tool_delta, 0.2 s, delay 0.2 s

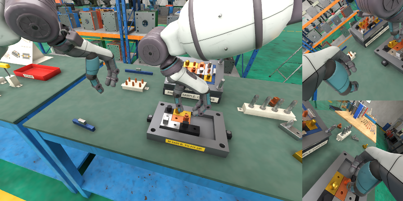R 135 333 382, 1 100 -2, 98 -1 -20, 31, tips 21 33 153, 34 84 154, 9 84 154. L -161 253 418, 1 100 0, -45 0 -89, 28, tips 21 -34 153, 34 -83 154, 9 -82 154. Base. Camera 425, 0 61 79, 100 0 0

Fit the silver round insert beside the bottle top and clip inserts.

R487545427500501472496t500502501i500497501m500498501 L500500500500500500499t500500500i500500500m500500500 B500500500
